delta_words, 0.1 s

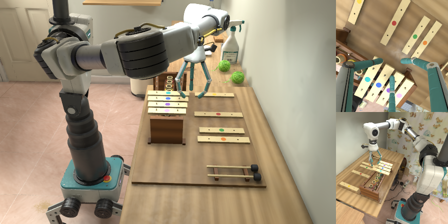R 93 533 891, -1 100 3, -3 3 -100, 55, tips 0 -35 199, 29 17 199, -29 17 199. Base. Camera 699, 0 57 82, 100 0 0

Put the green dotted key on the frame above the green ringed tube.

R right 59 down 27 near 27 tipnear 1 open 1t500500500i500500500m500500500 B500500500
